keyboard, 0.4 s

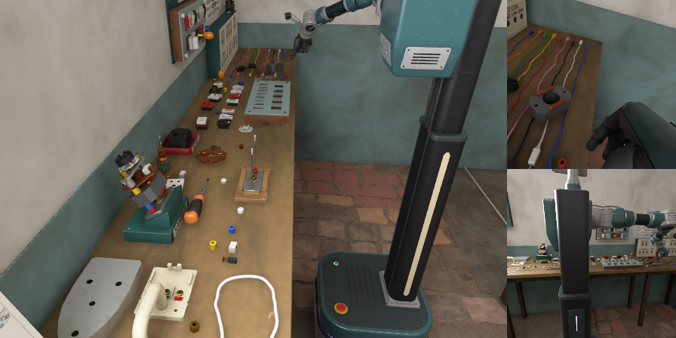R 188 459 1830, -36 93 11, 29 0 96, 15, tips 15 26 124, 15 68 125, 6 44 74, -10 40 66, -22 39 59. Base. Camera 1375, 0 51 86, 100 0 0

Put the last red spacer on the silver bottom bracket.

> r2 s2 B 0 -20 0.0
